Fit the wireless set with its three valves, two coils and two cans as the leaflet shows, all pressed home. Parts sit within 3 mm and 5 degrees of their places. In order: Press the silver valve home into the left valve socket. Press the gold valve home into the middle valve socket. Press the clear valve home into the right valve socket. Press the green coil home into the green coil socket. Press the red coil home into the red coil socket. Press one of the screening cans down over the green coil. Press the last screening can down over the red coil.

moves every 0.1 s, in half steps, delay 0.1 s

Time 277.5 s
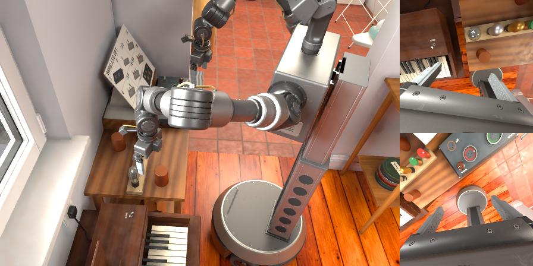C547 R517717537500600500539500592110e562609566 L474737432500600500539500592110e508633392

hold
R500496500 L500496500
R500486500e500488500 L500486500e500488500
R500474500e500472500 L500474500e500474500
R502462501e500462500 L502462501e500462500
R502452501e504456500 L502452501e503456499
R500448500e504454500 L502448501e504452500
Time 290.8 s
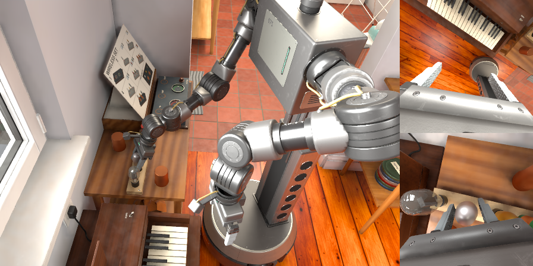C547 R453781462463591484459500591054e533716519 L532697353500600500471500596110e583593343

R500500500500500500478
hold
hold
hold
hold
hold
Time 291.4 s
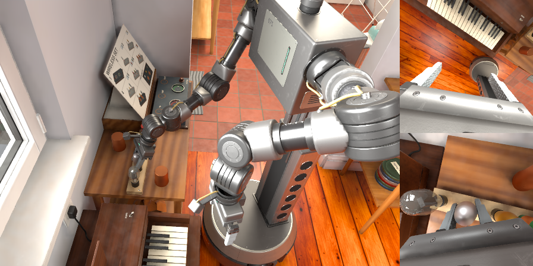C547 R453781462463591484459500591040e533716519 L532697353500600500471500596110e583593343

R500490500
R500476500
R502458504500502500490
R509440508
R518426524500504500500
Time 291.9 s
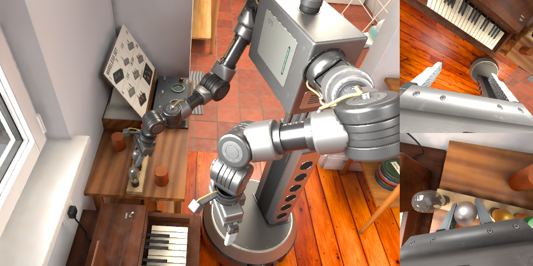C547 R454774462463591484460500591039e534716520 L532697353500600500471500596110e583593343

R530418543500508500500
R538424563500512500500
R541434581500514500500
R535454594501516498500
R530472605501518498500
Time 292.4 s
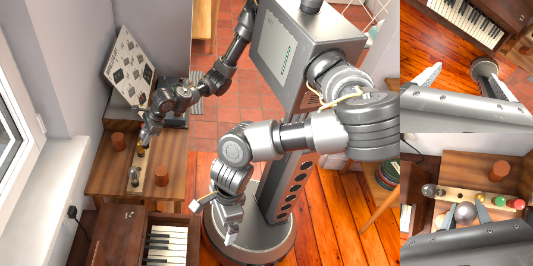C547 R462755477461591487468500595039e537722534 L532697353500600500471500596110e583593343

R522490609501518498500
R516504612500516500500
R511516612500516500500
R509524612502518501500
R504528612502518501500
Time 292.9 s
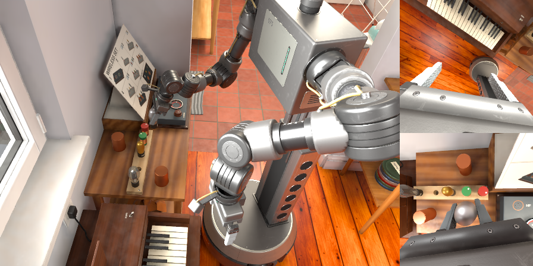C547 R467755505460591492483501598039e545726554 L532697353500600500471500596110e583593343

R501530610500516500500
R500532607500516500500
R499530609502516501500
R500528604502514501500
R500522593502512501500
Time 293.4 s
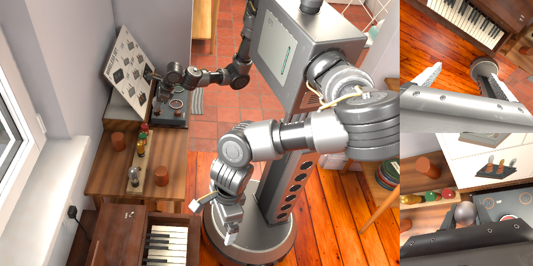C547 R467763534459591498497500600039e561729556 L532697353500600500471500596110e583593343

R500514571
R499508549
R502506527501502498500
R501502510
hold
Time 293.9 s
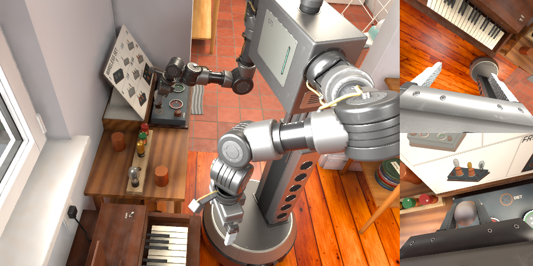C547 R467766548459591501502500600039e566729549 L532697353500600500471500596110e583593343

R500500500
hold
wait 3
R500502500
R503506499
R503508499497498501500
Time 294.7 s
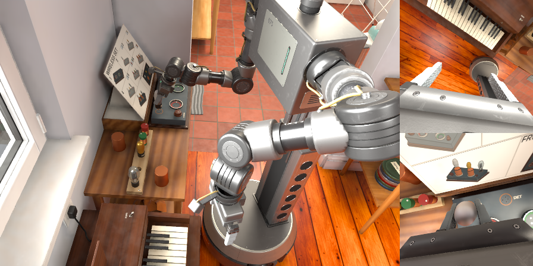C547 R467766548459591501502500600039e566729549 L532697353500600500471500596110e583593343

R504510498
R504510498
R502508501
R501508503
R499510502
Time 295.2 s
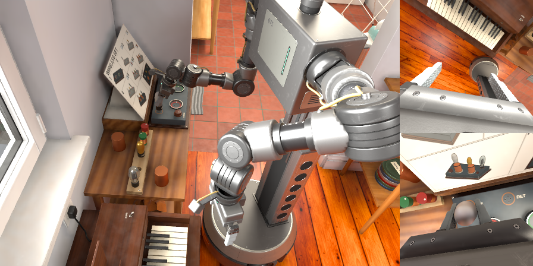C547 R468768548459591500501501600039e567729545 L532697353500600500471500596110e583593343

R500512500
R501510498
R501510498
R501512498
R501514498
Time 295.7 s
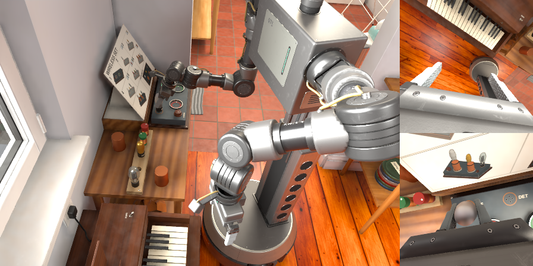C547 R468771548459591500501500600039e567729544 L532697353500600500471500596110e583593343

R503516499
R503516499
R503518499
R503522499
R504526500
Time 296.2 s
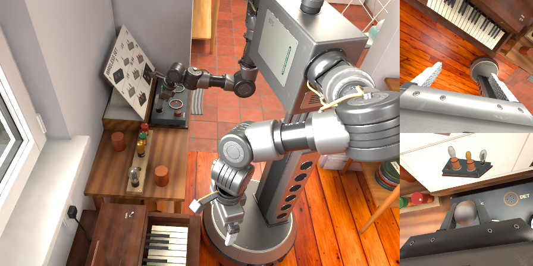C547 R468772548458591500501500600039e568729543 L532697353500600500471500596110e583593343

R503524499
R503526499
R503532499
R504536500
R496504502500500500500
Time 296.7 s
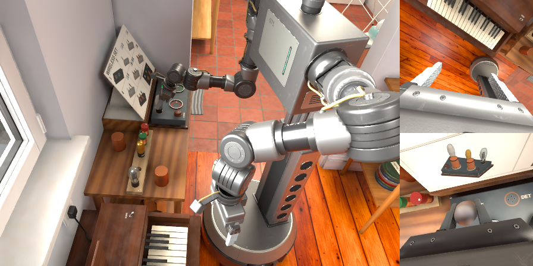C547 R468773548457590500501500600039e568729542 L532697352500600500471500596110e583593343

hold
hold
hold
hold
hold
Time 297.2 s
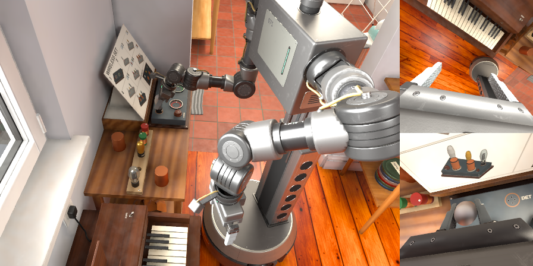C547 R468773548457590500501501600039e568729542 L532697353500600500471500596110e583593343

hold
R499500502
R500496500
hold
R502494501
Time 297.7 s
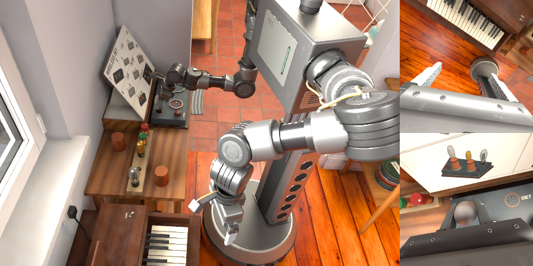C547 R468773548457590500501500600039e568729542 L531697353500600500471500596110e583593343

hold
hold
R501498498
hold
hold
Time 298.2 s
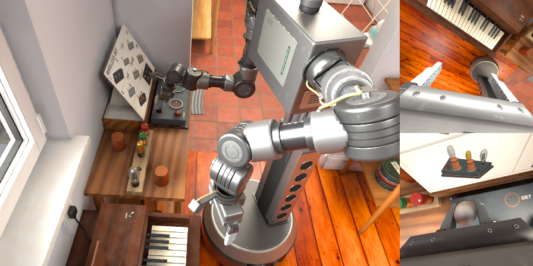C547 R468773548457591500501500600039e568729542 L531697353500600500471500596110e583593343

hold
R500500500
hold
hold
hold
R500500500500500500516
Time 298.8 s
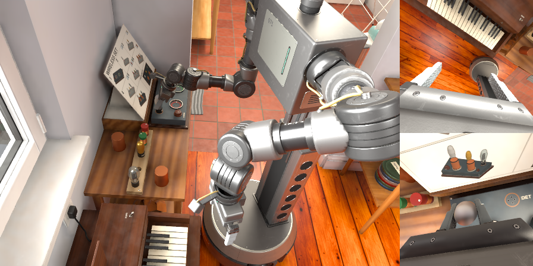C547 R468773548457590500501500600039e568729543 L532697353500600500471500596110e583593343

hold
hold
hold
hold
hold
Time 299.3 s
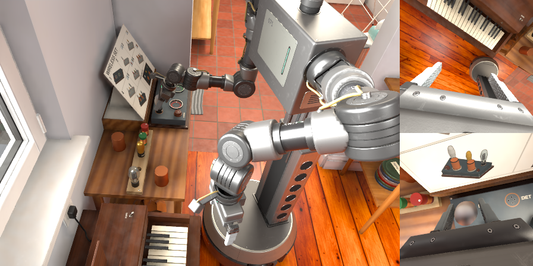C547 R467773548457590500501500600055e568729543 L532697353500600500471500596110e583593343

R502496501
R506482502
R511464502
R518444502
R523428498
R520418484501504503500
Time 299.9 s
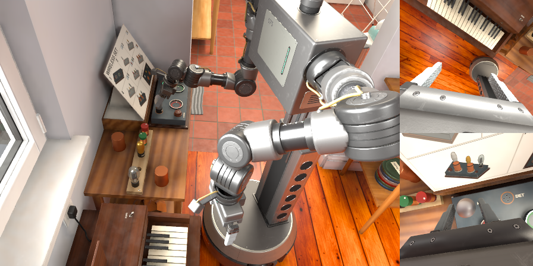C547 R470766548457590500501500600055e569729547 L532697353500600500471500596110e583593343

R515422469500506504500
R506438449500506504500
R497458434498504506500
R489476421500506507500
R485490412500506507500
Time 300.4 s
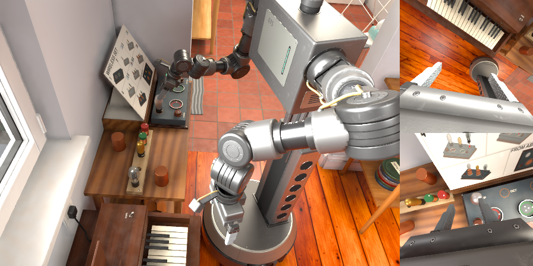C547 R473749539454589503505500600055e560725575 L532697353500600500471500596110e583593343

R478504408500508507500
R477516407500508507500
R473524404500506507500
R473530404500506507500
R476536404500508507500
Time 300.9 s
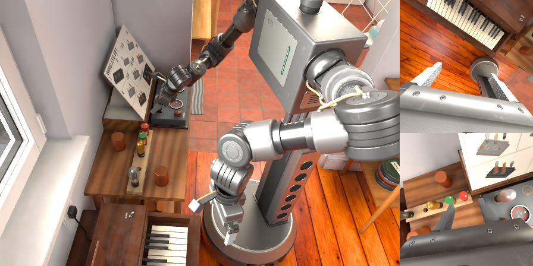C547 R468750516448585508512499599055e532716579 L532697353500600500471500596110e583593343

R477540409500508507500
R479544410499506509500
R483546415500506507500
R488542426500504504500
R494536439498502503500
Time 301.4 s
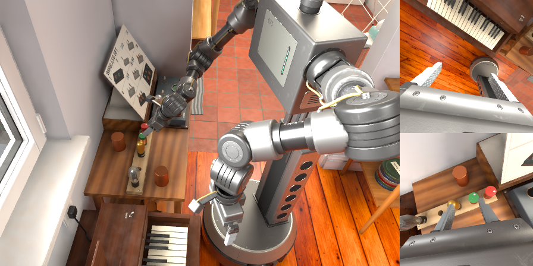C547 R462762492442581512519499598055e517711559 L532697353500600500471500596110e583593343

R499528457
R502518475
R502508489500500500500
hold
hold
